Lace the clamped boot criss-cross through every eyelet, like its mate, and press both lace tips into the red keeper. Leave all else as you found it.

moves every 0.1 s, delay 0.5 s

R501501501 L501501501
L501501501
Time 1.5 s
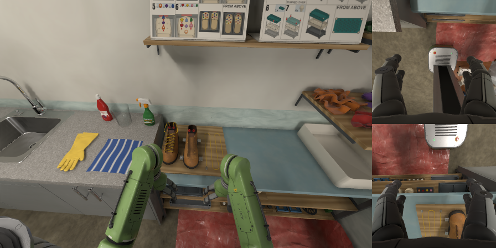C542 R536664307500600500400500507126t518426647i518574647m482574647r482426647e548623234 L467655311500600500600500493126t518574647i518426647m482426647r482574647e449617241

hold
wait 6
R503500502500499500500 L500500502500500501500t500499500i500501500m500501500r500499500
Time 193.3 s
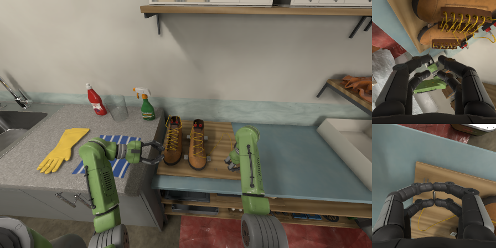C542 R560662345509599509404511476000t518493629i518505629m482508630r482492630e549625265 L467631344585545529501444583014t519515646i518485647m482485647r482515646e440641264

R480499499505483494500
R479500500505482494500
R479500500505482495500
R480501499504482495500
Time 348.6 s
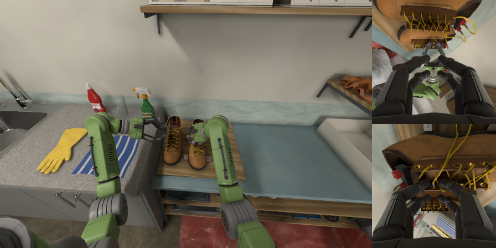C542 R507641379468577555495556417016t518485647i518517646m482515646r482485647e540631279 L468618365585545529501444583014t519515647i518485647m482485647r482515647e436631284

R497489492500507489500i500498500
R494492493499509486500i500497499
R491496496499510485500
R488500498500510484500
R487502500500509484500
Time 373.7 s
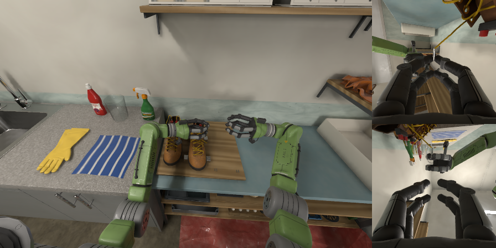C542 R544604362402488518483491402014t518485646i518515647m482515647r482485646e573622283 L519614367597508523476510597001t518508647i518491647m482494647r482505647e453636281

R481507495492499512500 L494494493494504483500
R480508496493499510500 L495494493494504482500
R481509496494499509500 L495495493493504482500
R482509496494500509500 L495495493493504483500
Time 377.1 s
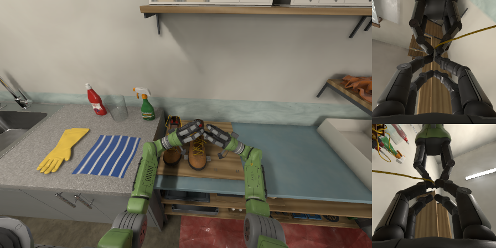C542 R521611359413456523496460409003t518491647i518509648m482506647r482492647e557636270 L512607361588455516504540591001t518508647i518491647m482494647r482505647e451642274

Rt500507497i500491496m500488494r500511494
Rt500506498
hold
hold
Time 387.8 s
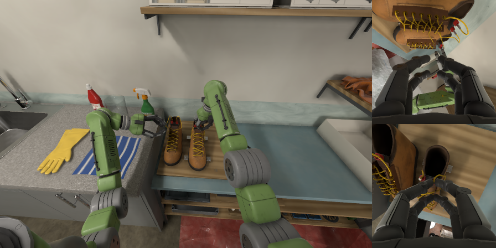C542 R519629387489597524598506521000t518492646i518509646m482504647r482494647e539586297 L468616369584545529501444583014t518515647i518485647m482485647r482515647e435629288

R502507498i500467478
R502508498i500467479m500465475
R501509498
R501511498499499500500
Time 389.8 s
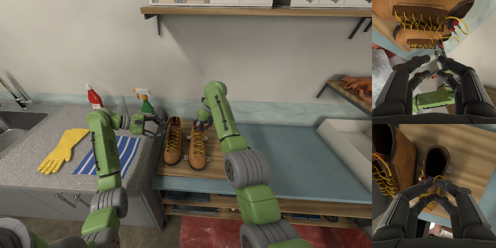C542 R519630387489596524597506522001t518492647i518509646m482505648r482493648e539587297 L468616369584545529501444583014t518515647i518485647m482485647r482515647e435629289

Ri500495498m500493497
Rt500501499i500498499m500497498r500504498
Rt500497499i500503499m500504498r500497498
Rt500494500i500506500m500509499r500492499
Ri500506500m500509499
hold
Rt500499500
hold
R501499498
R502492496
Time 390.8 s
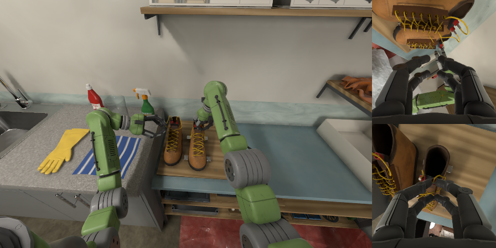C542 R519630387489596524597506522009t518487647i518512646m482510647r482489646e539587297 L468616369584545529501444583014t518515647i518485647m482485647r482515647e435629289

R504484494i500499500
R508479490503498501500
R513477486507495502500
R522480480513489505500
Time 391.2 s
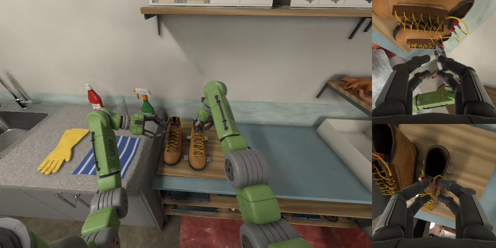C542 R519630387489596524597506522014t518485647i518516646m482515646r482485647e539587297 L468616369584545529501444583014t518515647i518485647m482485647r482515647e435629289

R529483474518484507500
R534485470521482508500
R534484471522482508500e512516475 Le497503503
R529486474519484507500 L501500499
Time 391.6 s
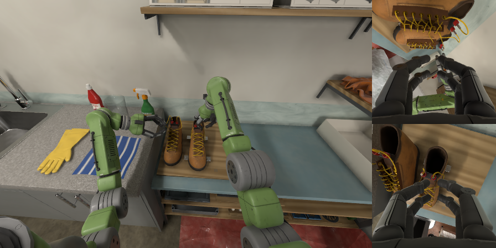C542 R522621383487595528596506526014t518485647i518515646m482515646r482485647e541586292 L468616369585545529501444583014t518515647i518485647m482485647r482515647e435629288

R524490479517487506500
R515495487510491504500
hold
hold
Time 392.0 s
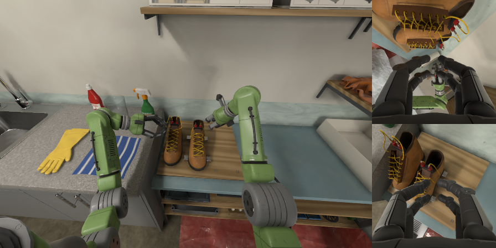C542 R534613373468581549587504550013t518485647i518515646m482515646r482485647e550598274 L468615369585545529501444583014t518515647i518485647m482485647r482515647e435629289

hold
hold
hold
hold
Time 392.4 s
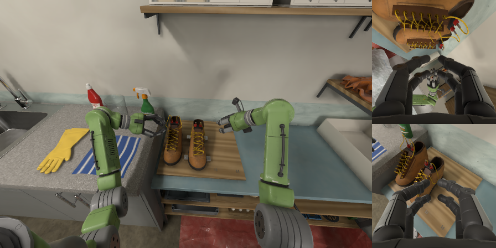C542 R540609367457570556579500561013t518485647i518515646m482515646r482485647e554604267 L468615369585545529501444583014t518515647i518485647m482485647r482515647e434629290

hold
R502501499
hold
hold
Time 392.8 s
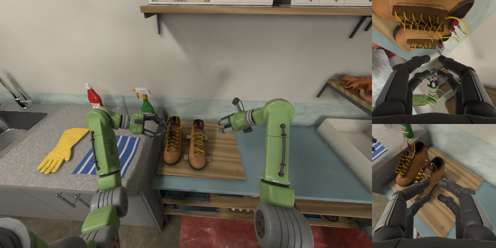C542 R540609367457571556579500561013t518485647i518515646m482515646r482485647e554604267 L468615369585545529501444583014t518515647i518485647m482485647r482515647e435629289

hold
hold
hold
hold
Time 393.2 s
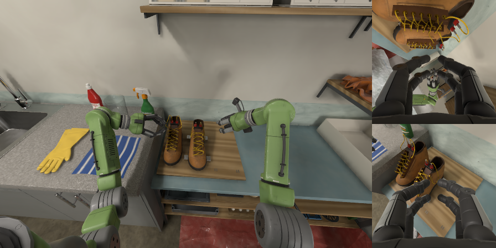C542 R540609367457571556579500561013t518485647i518515646m482515646r482485647e555604267 L468615369584545529501444583014t518515647i518485647m482485647r482515647e435629289

hold
hold
hold
hold
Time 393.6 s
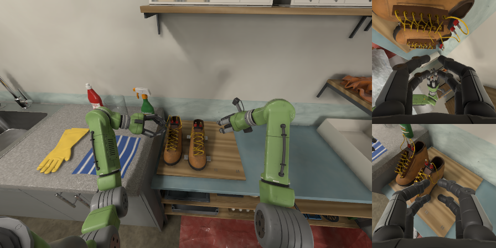C542 R540609367457571556579500561013t518485647i518515646m482515646r482485647e555604267 L468615369584545529501444583014t518515647i518485647m482485647r482515647e435629289

done
